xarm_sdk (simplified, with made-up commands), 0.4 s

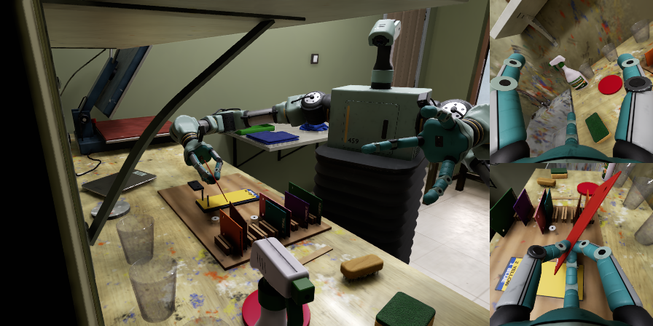R 513 -302 113, 29 84 -45, 76 -49 -42, 0, tips 0 -9 147, 5 4 146, -6 4 146. L 541 197 287, 91 -40 -8, -41 -90 -16, 142, tips 0 82 147, 71 -41 147, -71 -41 147. Base. Camera 1116 298 445, -74 -59 -32, -62 78 -1
right.set_servo_cartesian([512.8, -302.0, 113.2, -137.0, -51.8, 21.1])
right.set_gripper_position(0)
right.move_thumb(0.0, -9.2, 146.5)
right.move_index(5.4, 4.1, 145.8)
right.move_middle(-5.9, 4.0, 146.1)
left.set_servo_cartesian([541.2, 197.3, 287.1, -118.3, -79.7, -85.8])
left.set_gripper_position(850)
left.move_thumb(0.0, 82.0, 146.6)
left.move_index(71.1, -41.1, 146.5)
left.move_middle(-71.1, -41.0, 146.5)
base.move(0.0, 0.0, 0.0)

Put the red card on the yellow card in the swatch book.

right.set_servo_cartesian([456.0, -323.5, 99.6, -100.4, -26.2, -17.3])
right.set_gripper_position(8)
right.move_thumb(0.0, 4.0, 139.6)
right.move_index(-8.4, -4.7, 135.6)
right.move_middle(9.9, -5.7, 135.0)
left.set_servo_cartesian([540.8, 196.9, 287.3, -117.7, -79.8, -86.3])
base.move(0.1, 0.1, 0.0)
